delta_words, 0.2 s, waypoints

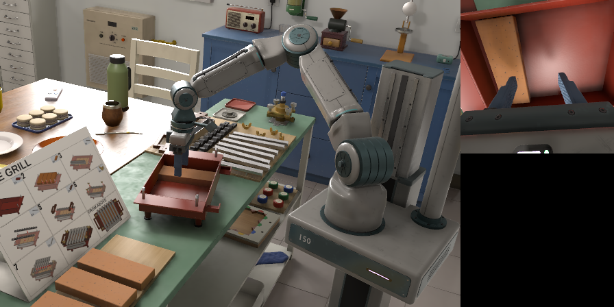R -94 694 1358, 0 100 0, -17 0 -98, 66. Base. Camera 802, 3 43 90, 100 -7 0

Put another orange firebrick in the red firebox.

R left 16 up 6 near 55 cw 2 B500500500
